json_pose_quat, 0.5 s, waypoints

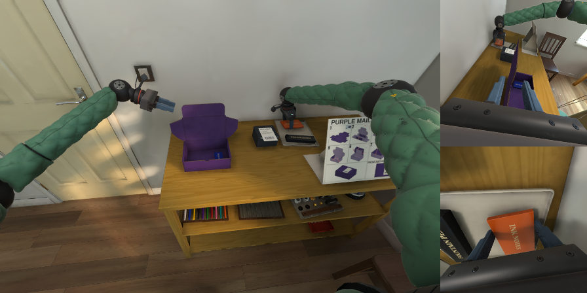R 992 -563 830, 0 -29 -96, 100 4 -1, 82. L 847 122 1078, -4 -92 -40, -100 3 3, 36. Camera 150 -11 1460, 73 -9 -68, -12 -99 0
{"right": {"position": [0.992, -0.563, 0.830], "rotation": [0.102, 0.685, 0.713, -0.104], "gripper": 0.082}, "left": {"position": [0.847, 0.122, 1.078], "rotation": [0.402, 0.589, -0.593, 0.374], "gripper": 0.036}}

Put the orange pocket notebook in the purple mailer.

{"right": {"position": [0.990, -0.562, 0.855], "rotation": [0.103, 0.685, 0.713, -0.103], "gripper": 0.080}, "left": {"position": [0.847, 0.122, 1.079], "rotation": [0.403, 0.588, -0.593, 0.374]}}
